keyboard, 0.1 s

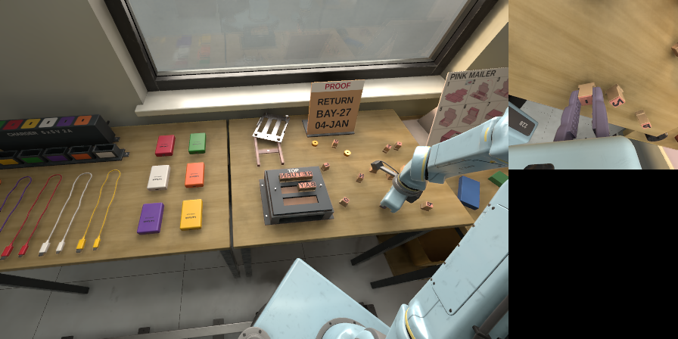R 425 596 295, 0 100 0, 70 -1 71, 18. Base. Camera 627, 0 82 57, 100 0 0

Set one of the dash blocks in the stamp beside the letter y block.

> a4 r18 w1 q1 x5
